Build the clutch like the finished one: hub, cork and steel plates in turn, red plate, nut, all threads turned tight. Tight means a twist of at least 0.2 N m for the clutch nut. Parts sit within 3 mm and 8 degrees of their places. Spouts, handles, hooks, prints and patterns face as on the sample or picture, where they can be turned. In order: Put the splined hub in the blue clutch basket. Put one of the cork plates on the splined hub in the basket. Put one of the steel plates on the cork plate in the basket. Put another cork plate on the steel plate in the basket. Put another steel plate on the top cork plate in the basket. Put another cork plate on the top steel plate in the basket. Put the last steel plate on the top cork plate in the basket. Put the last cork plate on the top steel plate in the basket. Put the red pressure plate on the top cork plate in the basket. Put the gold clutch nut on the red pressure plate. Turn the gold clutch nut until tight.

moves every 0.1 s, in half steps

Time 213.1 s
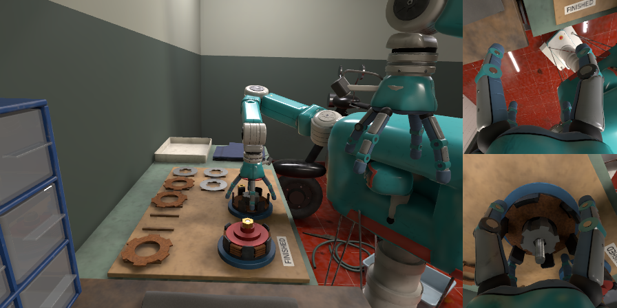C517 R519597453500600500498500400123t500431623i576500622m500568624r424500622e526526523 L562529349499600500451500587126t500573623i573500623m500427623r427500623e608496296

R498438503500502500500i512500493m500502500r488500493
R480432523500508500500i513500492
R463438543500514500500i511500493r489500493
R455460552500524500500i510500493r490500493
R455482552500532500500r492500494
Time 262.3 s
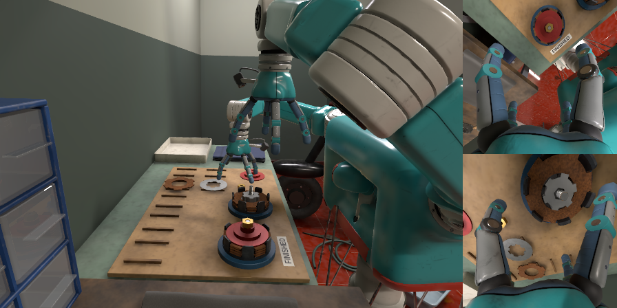C517 R506583469500600500409500459126t500430624i595500609m500570623r405500610e541531532 L519529379499600500500500600126t500573623i573500623m500427623r427500623e533496311

R433500586499514502500i501500499
R435506584499512502500i503500498e517498514
R437514581502512501500i502500498
R445536572502514501500i502500498
R459560557502512501500
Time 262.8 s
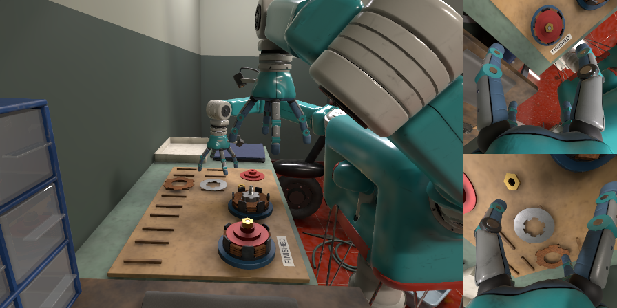C517 R491585489500600500405500469126t500430624i595500609m500570623r404500609e545533535 L519529379499600500500500600126t500573623i573500623m500427623r427500623e533496311

R476564534
R490558515502504501500
R498540503
R500522500
hold
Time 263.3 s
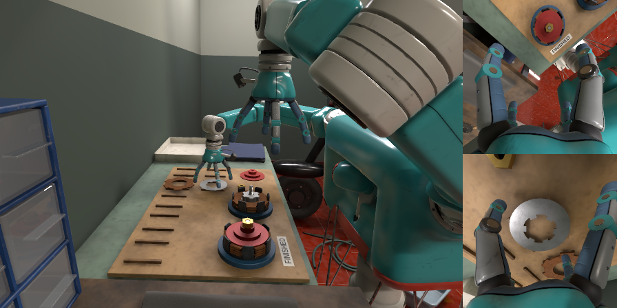C517 R485601495500600501403500474126t500430624i596500609m500570623r404500609e545539535 L519529379499600500500500600126t500573623i573500623m500427623r427500623e533496311

R503500499
hold
hold
hold
R501502498t500504499m500495500
R501510498
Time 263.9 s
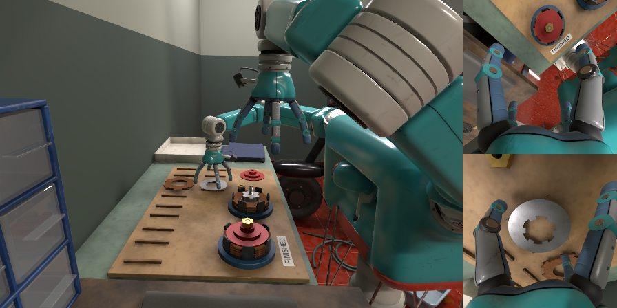C517 R486602495500600501403500474122t500433623i596500608m500567623r404500609e545539535 L519529379499600500500500600126t500573623i573500623m500427623r427500623e533496311

R501516498t500503500m500497501
R503516499t500503501i498500502m500494501r501500501
R503512499t500501500i501500500m500499500r500500499
R501508498t500502501i499500501m500495501r501500500
Rt500502501i498500502m500496501r502500502
